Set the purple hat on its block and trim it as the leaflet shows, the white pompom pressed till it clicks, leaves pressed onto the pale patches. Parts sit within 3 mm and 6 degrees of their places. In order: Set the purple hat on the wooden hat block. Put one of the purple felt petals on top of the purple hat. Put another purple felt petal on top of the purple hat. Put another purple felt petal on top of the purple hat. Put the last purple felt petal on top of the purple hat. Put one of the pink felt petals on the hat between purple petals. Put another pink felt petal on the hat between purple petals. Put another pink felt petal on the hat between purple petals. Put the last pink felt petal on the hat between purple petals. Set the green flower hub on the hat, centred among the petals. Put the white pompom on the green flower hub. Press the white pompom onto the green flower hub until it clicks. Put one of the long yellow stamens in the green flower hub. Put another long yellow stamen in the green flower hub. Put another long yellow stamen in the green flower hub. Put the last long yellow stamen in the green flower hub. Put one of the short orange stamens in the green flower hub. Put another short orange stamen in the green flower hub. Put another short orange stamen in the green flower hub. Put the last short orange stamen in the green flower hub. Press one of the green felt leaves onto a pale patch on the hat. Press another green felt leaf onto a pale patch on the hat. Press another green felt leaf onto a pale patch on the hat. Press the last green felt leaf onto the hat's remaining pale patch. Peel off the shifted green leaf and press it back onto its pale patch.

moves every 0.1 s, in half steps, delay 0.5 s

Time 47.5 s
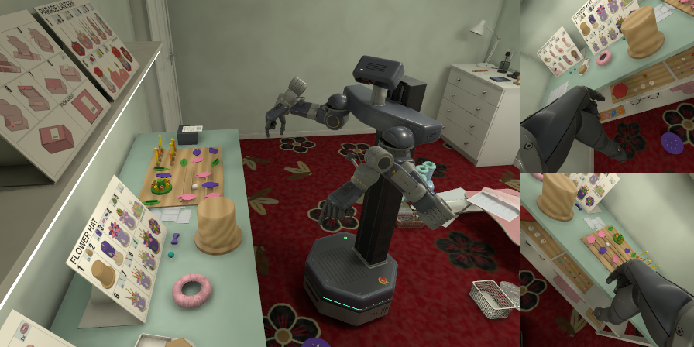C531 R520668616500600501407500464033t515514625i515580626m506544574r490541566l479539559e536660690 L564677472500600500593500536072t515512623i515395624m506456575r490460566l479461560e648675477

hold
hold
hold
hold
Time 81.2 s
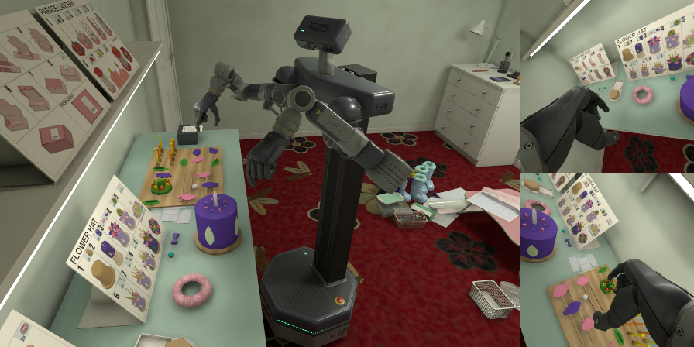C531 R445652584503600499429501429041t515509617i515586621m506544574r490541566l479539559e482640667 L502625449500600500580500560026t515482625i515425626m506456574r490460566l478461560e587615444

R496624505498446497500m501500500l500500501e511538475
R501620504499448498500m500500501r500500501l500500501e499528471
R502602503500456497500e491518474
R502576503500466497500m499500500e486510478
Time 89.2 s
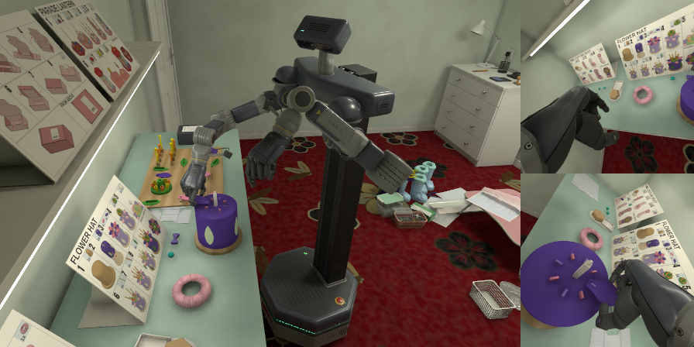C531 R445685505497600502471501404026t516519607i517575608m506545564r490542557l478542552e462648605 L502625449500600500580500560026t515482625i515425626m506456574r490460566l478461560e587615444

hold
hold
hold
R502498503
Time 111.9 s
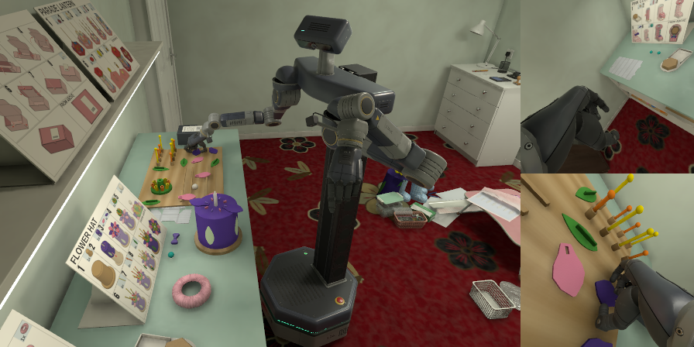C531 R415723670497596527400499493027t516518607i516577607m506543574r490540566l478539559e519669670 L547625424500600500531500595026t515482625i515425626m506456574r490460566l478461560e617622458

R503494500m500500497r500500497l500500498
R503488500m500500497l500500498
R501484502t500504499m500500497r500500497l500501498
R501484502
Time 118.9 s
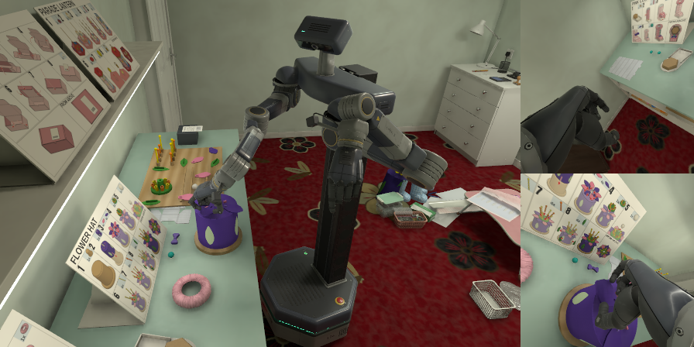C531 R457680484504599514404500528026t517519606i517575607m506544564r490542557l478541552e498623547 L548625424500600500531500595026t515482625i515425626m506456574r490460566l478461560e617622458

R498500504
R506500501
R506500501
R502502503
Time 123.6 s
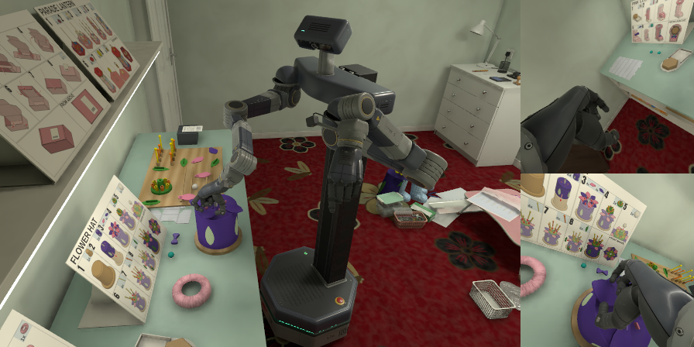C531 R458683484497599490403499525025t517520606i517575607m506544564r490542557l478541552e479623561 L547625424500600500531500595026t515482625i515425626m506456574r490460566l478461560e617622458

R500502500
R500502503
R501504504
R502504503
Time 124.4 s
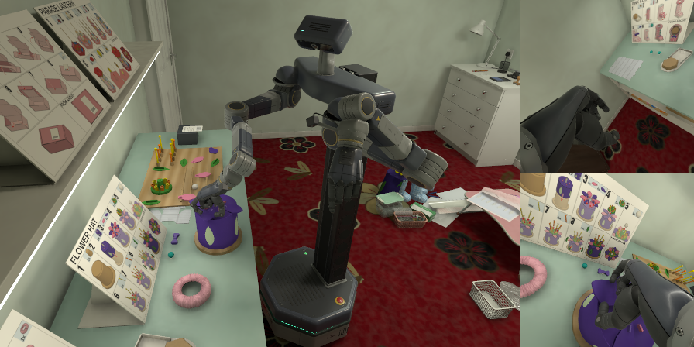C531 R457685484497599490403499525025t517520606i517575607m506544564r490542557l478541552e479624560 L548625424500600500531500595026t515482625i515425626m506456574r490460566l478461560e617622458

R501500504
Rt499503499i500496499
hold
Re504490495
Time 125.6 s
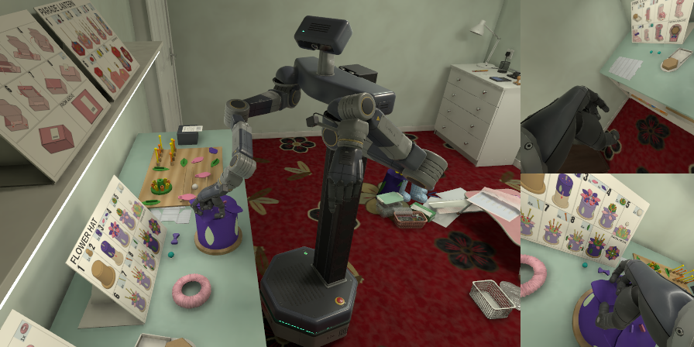C531 R457686484497599490403499525025t516520606i516575607m506544564r490542557l478541552e480621560 L548625424500600500531500595026t515482625i515425626m506456574r490460566l478461560e617622458

R502500503
hold
Rt500502500i500497500
R501496504t500501500i500499500
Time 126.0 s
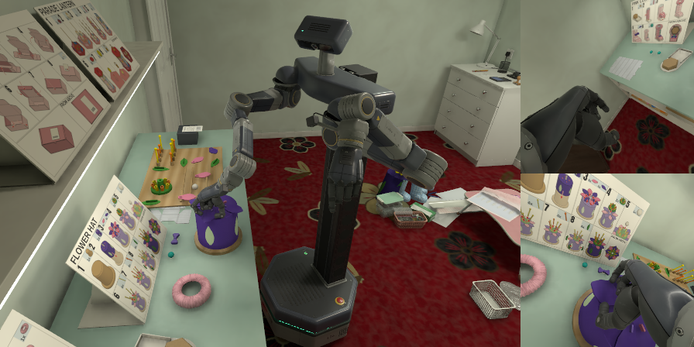C531 R457686484497599490403499525025t516520606i516575607m506544564r490542557l478541552e482615558 L547625424500600500531500595026t515482625i515425626m506456574r490460566l478461560e617622458

R501494504t500499500i500501500
R501494502t500498500i500503499
R502492503t500497501i500503501
R504484505t500497501m500499504r500498503l500500502
R493474510500504500500t499495504i499504504m500499507r500497504l500500503
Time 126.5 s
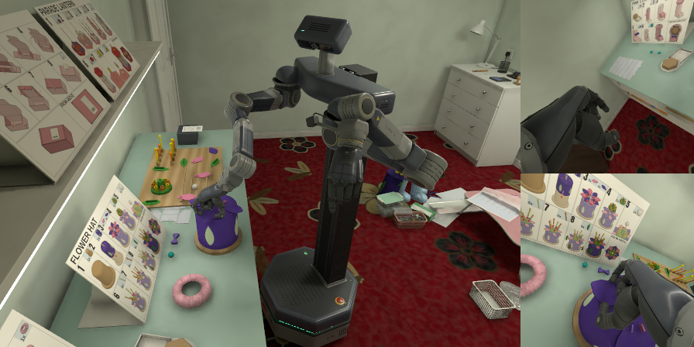C531 R457686484497599490403499525025t516520606i516575608m506544564r490542557l478541552e482614558 L548625424500600500531500595026t515482625i515425626m506456574r490460566l478461560e617622458

R466470518500514500500i499503504m500499507r500499506l501498505
R442470535500524500500m500500506r500500505l500499503
R428476570502534499500e475488526
R427486600502540499500r500500502l500500502e459486545
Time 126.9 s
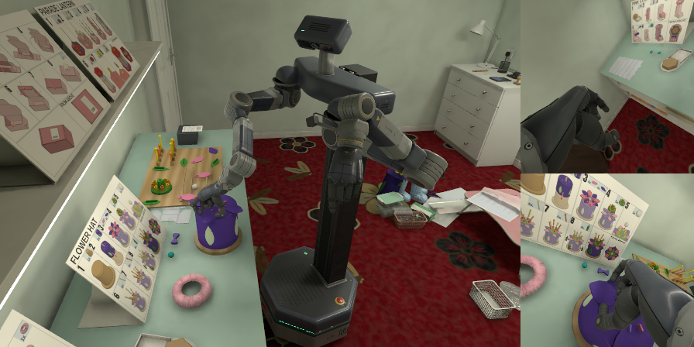C531 R458685484497599490403499525029t516517607i516578608m506544564r490542557l478541552e482614558 L548625424500600500531500595026t515482625i515425626m506456574r490460566l478461560e617622458

R438496618502542499500r500500502e452486560
R450502624502544499500e454488566
R459508627502544499500e456494569
R465512628502542499500m500500501l500499501e460496574
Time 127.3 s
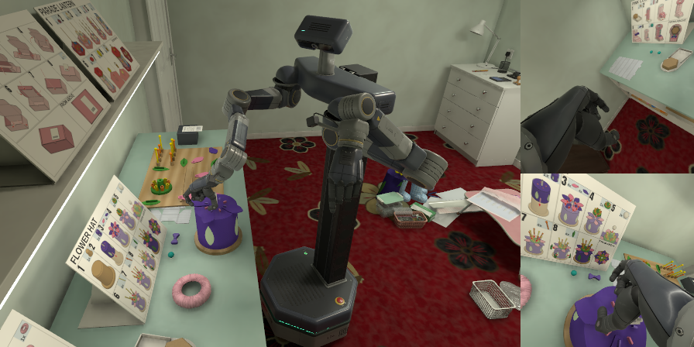C531 R446678492495600492409499542034t515513610i515581612m506543573r490540564l478540557e478611562 L548625424500600500531500595026t515482625i515425626m506456574r490460566l478461560e617622458

R470514629502542499500e466496575
R471516630503544498500e471500576
R474520631502544496500l501500500e475504578
R479522630500542497500e479506580
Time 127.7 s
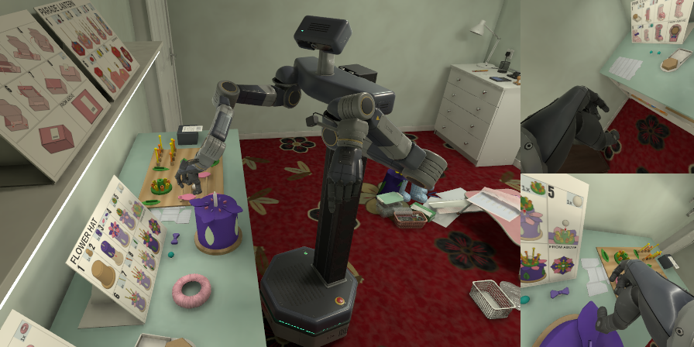C531 R434678516494600494425500566034t515513611i515581612m506543574r490540566l478540558e469608574 L547625424500600500531500595026t515482625i515425626m506456574r490460566l478461560e617622458

R483522632502542499500e485506581
R485524632502544499500e490508582
R487524631500544497500e496508582
R489524630500542497500e500510577
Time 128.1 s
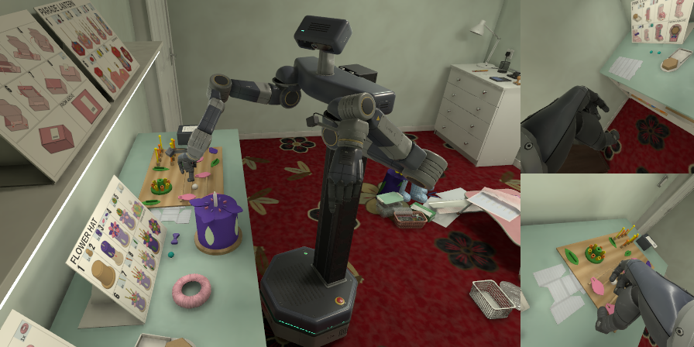C531 R426683548494600497455500589034t515513611i515581612m506543575r490540566l478539559e460607596 L548625424499600500531500595026t515482625i515425626m506456574r490460566l478461560e618622458

R491526630500542497500e505510578
R494528631500542497500e510514577
R497528631500544497500e515518578
R500528632500544497500e518516571
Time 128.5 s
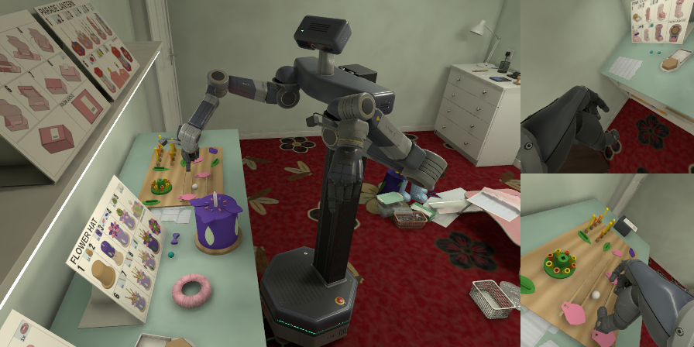C531 R422688577494600499487500599034t515513611i515581612m506543575r490540566l479539559e457608616 L548625424499600500531500595026t515482625i515425626m506456574r490460566l478461560e618622458

R503528632499542498500e521516569
R506530630499542498500e523522565
R510530629500542500500e527520560
R515532628500542500500e527522554
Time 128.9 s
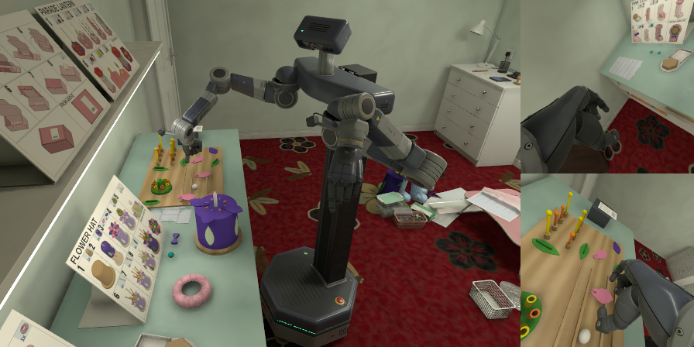C531 R421694606497600501520500598034t515513611i515581612m506543575r490540566l479539559e460611634 L547625424500600500531500595026t515482625i515425626m506456574r490460566l478461560e617622458

R522532628499542498500e528528551
R530532625499542498500e532528551
R543534620499542498500e537530550
R555534606499542498500e540524548
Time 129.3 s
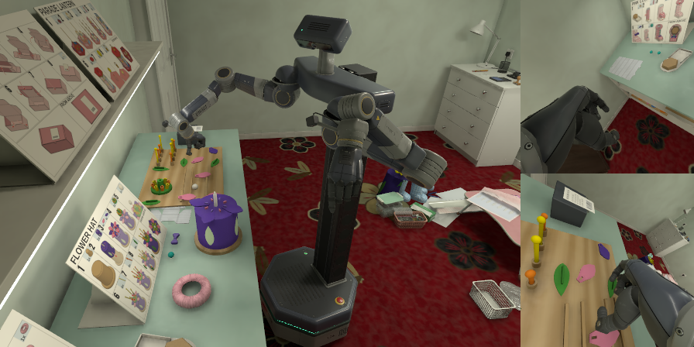C531 R422701635498600501551500586034t515513611i515581612m506543575r490540566l479539559e465615649 L547625424500600500531500595026t515482625i515425626m506456574r490460566l478461560e618622458

R564528574500534500500e540514545
R558516542500524500500
R533506518500512500500
R510502503
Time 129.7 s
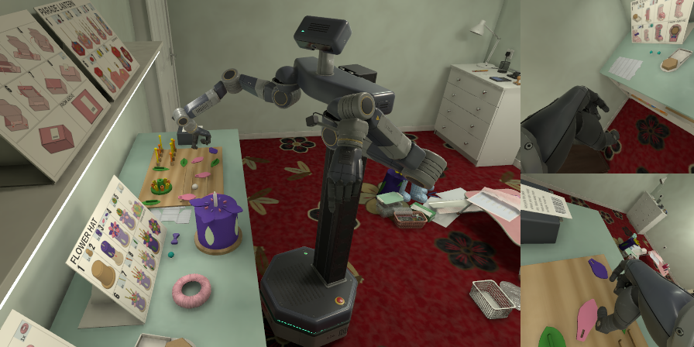C531 R428709663500600500576500565034t515513611i515581612m506543575r490540566l479539559e473621661 L547625424500600500531500595026t515482625i515425626m506456574r490460566l478461560e617622458

hold
hold
hold
R497518500500498500500
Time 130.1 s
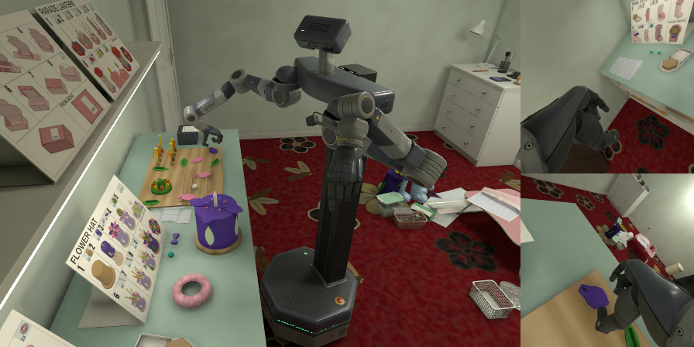C531 R439713674500600499587500549034t515513611i515581612m506543575r490540566l479539559e479623669 L548625425500600500531500595026t515482625i515425626m506456574r490460566l478461560e617622458

R494536499500496500500
R496540498
R498536501
R501524502
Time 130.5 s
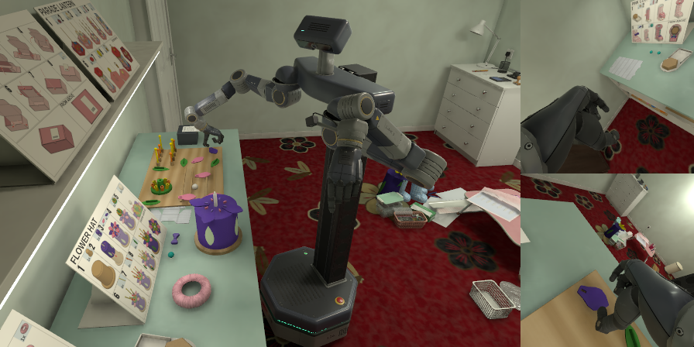C531 R439714674500600500587500549034t515513611i515581612m506543575r490540566l479539559e480623669 L547625424500600500531500595026t515482625i515425626m506456574r490460566l478461560e617622458

R503512500
hold
Rt500499501
Rt501505496i501495496
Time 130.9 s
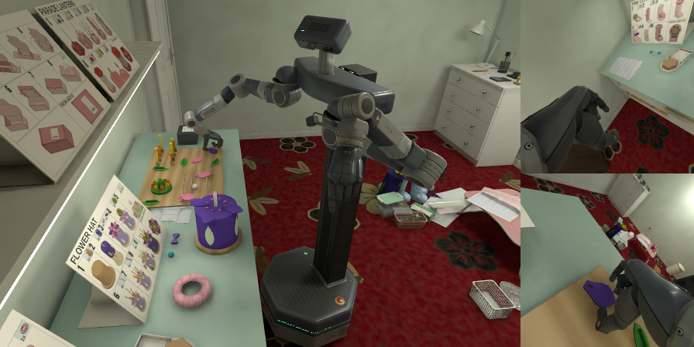C531 R438722674500600500587500550034t515513611i515581612m506543575r490540566l479539559e478630666 L547625424500600500531500595026t515482625i515425626m506456574r490460566l478461560e617622458

hold
hold
Rt501504499i501496499
Rt500502500i500498500m500500499r500500499
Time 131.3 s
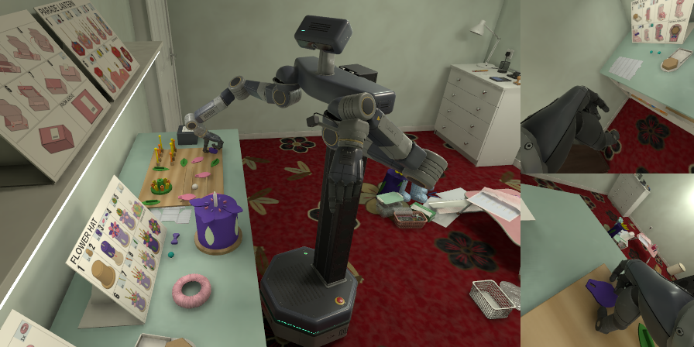C531 R438723674500600500587500550034t515513610i515581611m506543575r490540566l479539559e478630666 L548625424499600500531500595026t515482625i515425626m506456574r490460566l478461560e617622458

Rt500504499i500496499m500500497r500500497l500500498
hold
Rt500504499i500495499m500500497r500500497l501500497
R500496500i501495499m500500497r500500497
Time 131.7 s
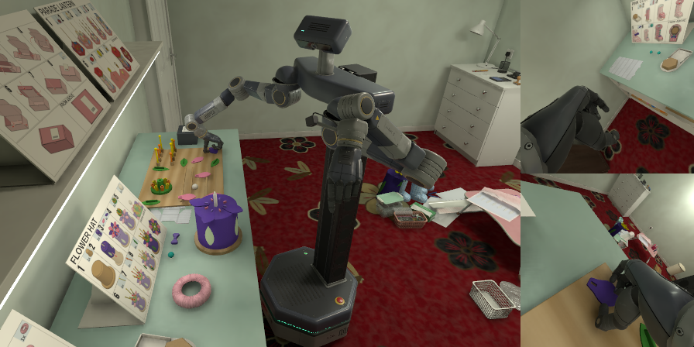C531 R438724674500600500586500550027t516518606i516576607m506543575r490540566l479539559e478631666 L547625425500600500531500595026t515482625i515425626m506456574r490460566l478461560e617622458

R500490500m500500497r500500497l501501498
R503486500m500500497r500500497l500500498
R503484500e498484501
R503488500m500500497r500501497l500500498
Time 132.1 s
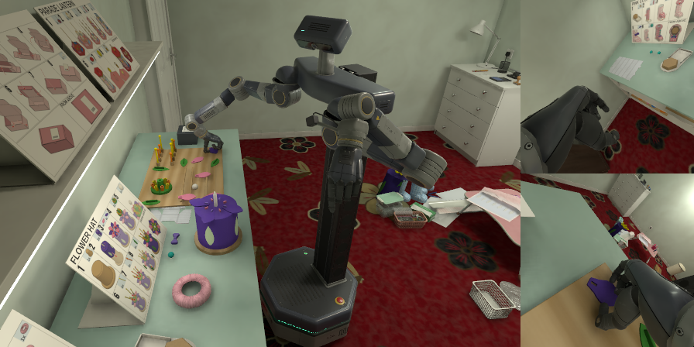C531 R438724674500600500586500550026t516519607i516576608m506543572r490540564l479539557e478631666 L547625424500600500531500595026t515482625i515425626m506456574r490460566l478461560e617622458

hold
hold
R500498500m500501498r499501499l500501499
hold
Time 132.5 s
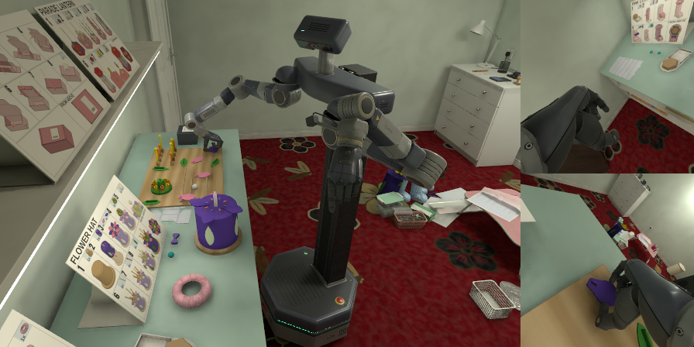C531 R438721674500600500587500550026t516519607i517576608m506543568r490540560l479539554e478628667 L547625424500600500531500595026t515482625i515425626m506456574r490460566l478461560e617622458

hold
hold
R502500499
hold
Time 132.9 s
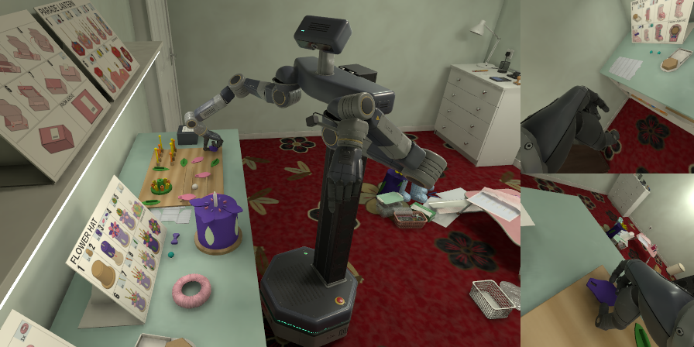C531 R438720674500600500587500550026t516519607i517576608m506544565r490541558l479540553e478628667 L547625424500600500531500595026t515482625i515425626m506456574r490460566l478461560e617622458

hold
R503500500
hold
R497498500500498500500
R474488495500490500500
R445478483499480498500
R426466463499470498500
R420460442497462500500e452488441
R427456424497460500500e455478439
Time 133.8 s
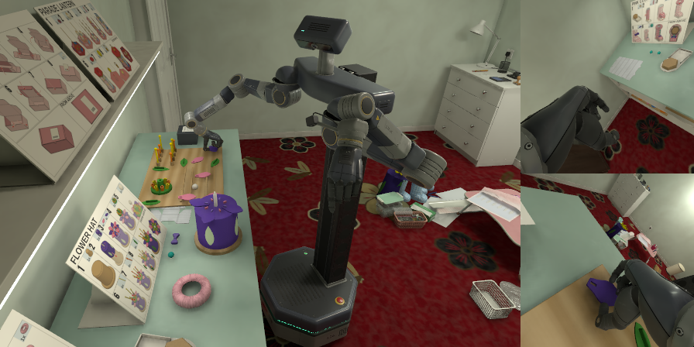C531 R438721674500600500586500550027t516519607i517576608m506544564r490542558l478541552e478628666 L547625424500600500531500595026t515482625i515425626m506456574r490460566l478461560e617622458

R441456409499462498500e462474438
R455456402499462498500
R466458396497460500500
R475462392496460498500
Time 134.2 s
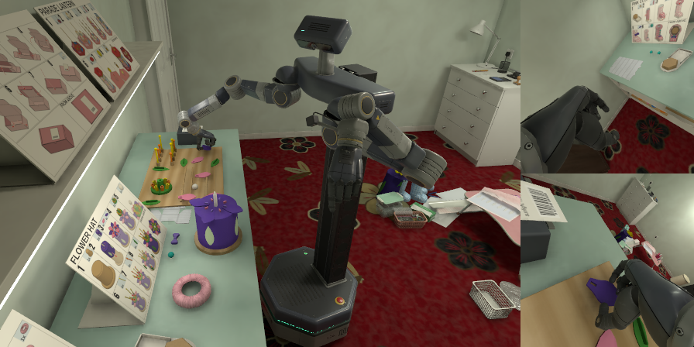C531 R427716669501600499578500562027t516519607i517576608m506544564r490542558l478541552e472628659 L547625425500600500531500595026t515482625i515425626m506456574r490460566l478461560e617622458

R484464390498462497500
R490464388499462498500e481472444
R496466386499462498500
R503468386498462497500
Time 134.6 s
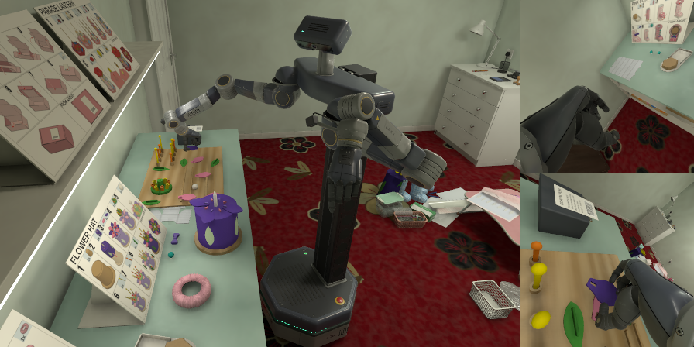C531 R412705646503600498553500585027t516519607i517576608m506544564r490542558l478541552e462621644 L547625424500600500531500595026t515482625i515425626m506456574r490460566l478461560e617622458

R509470387499460496500
R513470389500460497500e492480439
R516472389499462498500e494478435
R520472389498462497500e497484435
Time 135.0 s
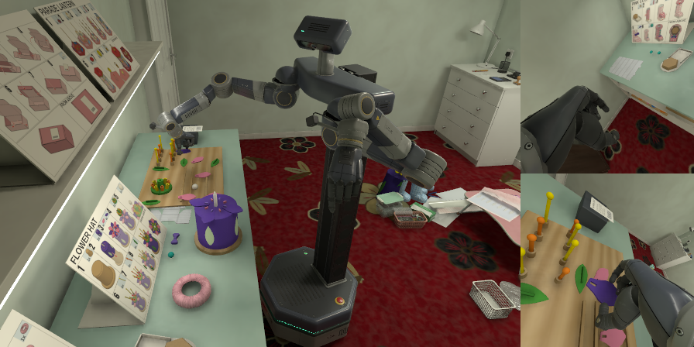C531 R408697621506600498525500597027t516519607i517576608m506544564r490542558l478541552e459615632 L547625424500600500531500595026t515482625i515425626m506456574r490460566l478461560e617622458

R524474388499462496500e500490433
R530474389500460497500e504488430
R534476391500460497500
R539478392500462497500
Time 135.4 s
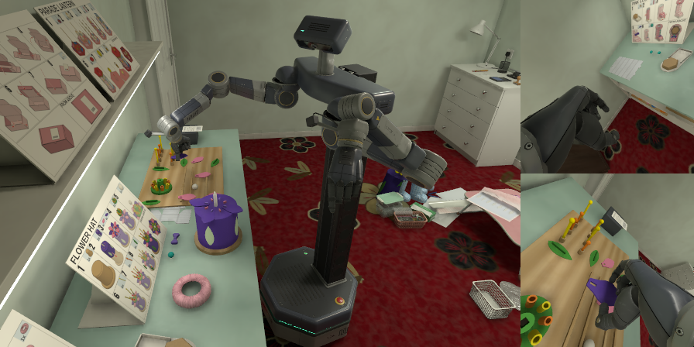C531 R410691599509600500498500600027t516519607i517576608m506544564r490542558l478541552e457612623 L547625424500600500531500595026t515482625i515425626m506456574r490460566l478461560e618622458

R543478394500462497500e514494431
R547480396500462497500e519490431
R554482398500462497500e522494432
R562484402500460497500e523496433
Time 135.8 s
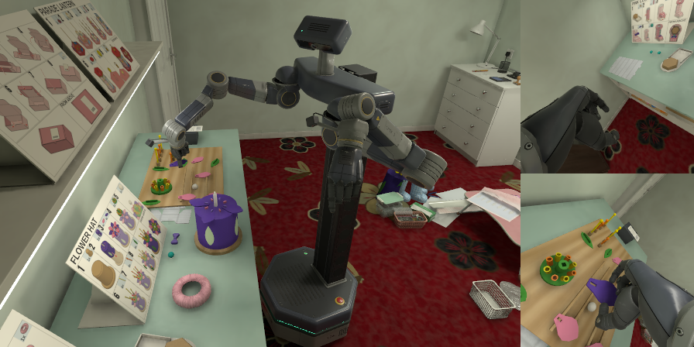C531 R415685573511599503468500595027t516519607i517576608m506544564r490542558l478541552e458609608 L547625424500600500531500595026t515482625i515425626m506456574r490460566l478461560e618622458

R567486406500460497500e527494438
R578490413500462497500
R588496423502462499500
R598500438502460499500
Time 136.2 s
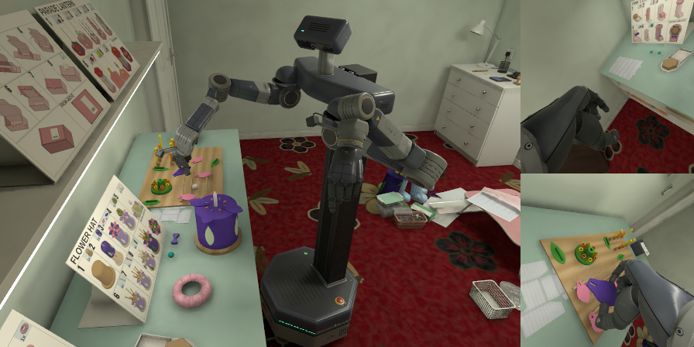C531 R425681549512599508441500581027t516519607i517576608m506544564r490542558l478541552e461607593 L547625424500600500531500595026t515482625i515425626m506456574r490460566l478461560e618622458

R603506451502462499500e526492464
R593508474502468499500e520490473
R572508494502476499500e511494487
R538506502500488497500
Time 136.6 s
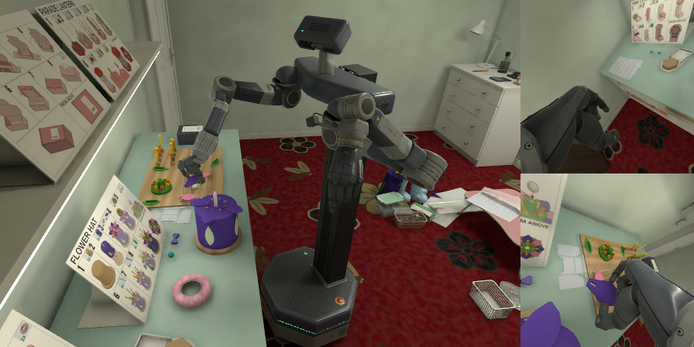C531 R443678525510599513417501556027t516519607i517576608m506544564r490542558l478541552e468606577 L548625424500600500531500595026t515482625i515425626m506456574r490460566l478461560e617622458

R512502503
hold
hold
hold
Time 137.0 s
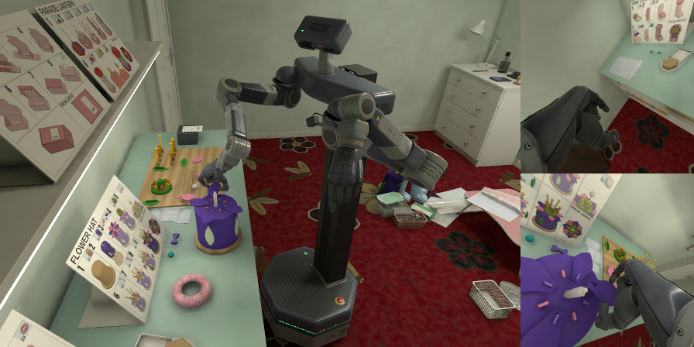C531 R464679516507598518405501532027t516519607i517576608m506544564r490542558l478541552e472604571 L548625424500600500531500595026t515482625i515425626m506456574r490460566l478461560e617622458

hold
hold
R501500504
hold
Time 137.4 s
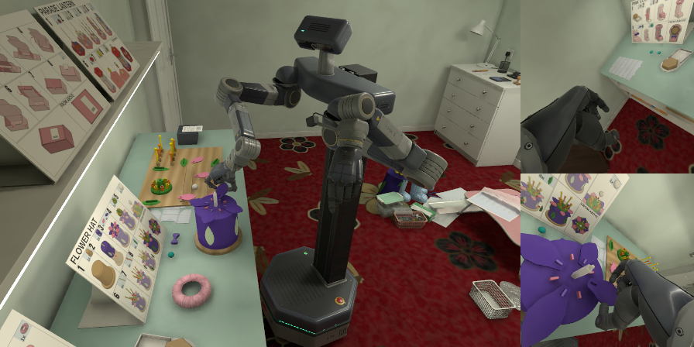C531 R467680516507598518404502529027t516519607i517576608m506544564r490542558l478541552e472604571 L547625424500600500531500595026t515482625i515425626m506456574r490460566l478461560e617622458

hold
hold
R500506503497500502500
R500514503494500502500
R498514504496500501500
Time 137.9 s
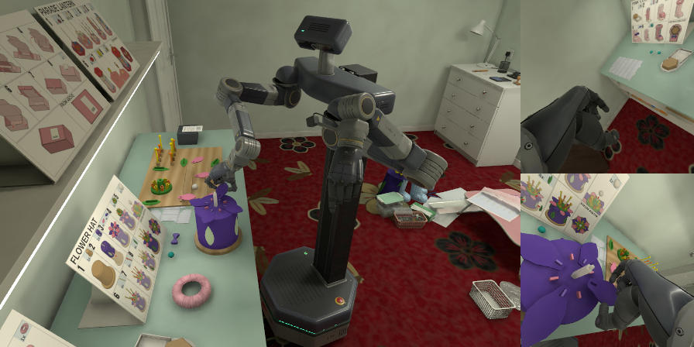C531 R467680516507598518404502529027t516519607i517576608m506544564r490542558l478541552e472604571 L547625424500600500531500595026t515482625i515425626m506456574r490460566l478461560e617622458

R496508505
R501504502498500501500
R509502498
R507500502
R499500508
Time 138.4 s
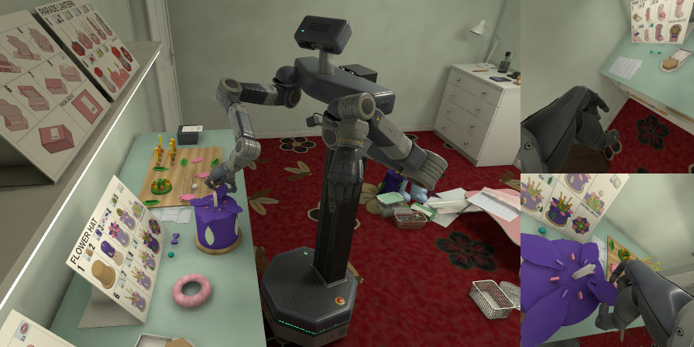C531 R466682516507599516404502529027t516519607i517576608m506544564r490542558l478541552e471605572 L548625424500600500531500595026t515482625i515425626m506456574r490460566l478461560e617622458

R499500508
R503502508
R504504505
R503504500
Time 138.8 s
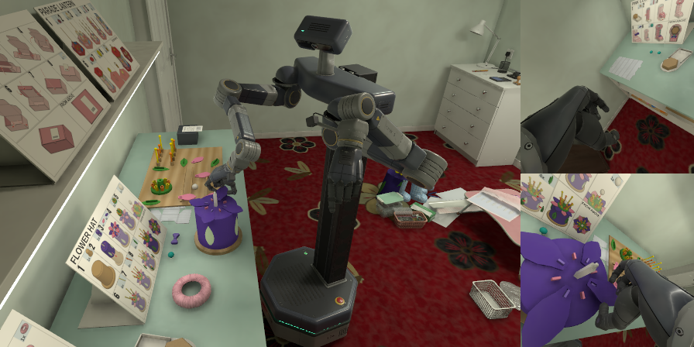C531 R467683516506599515404501529027t516518607i517576608m506544564r490542558l478541552e471606572 L547625424500600500531500595026t515482625i515425626m506456574r490460566l478461560e617622458

R501504502
R498504504
R500504503
R501504502
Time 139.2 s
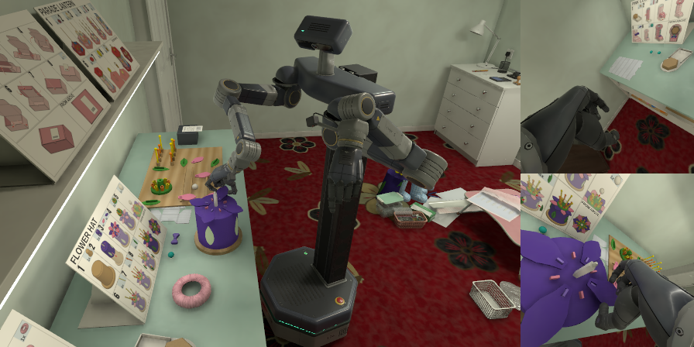C531 R467684517506599515404501529027t516518607i517575608m506544564r490542558l478541552e471606572 L547625424500600500531500595026t515482625i515425626m506456574r490460566l478461560e617622458

hold
hold
R501500502
hold
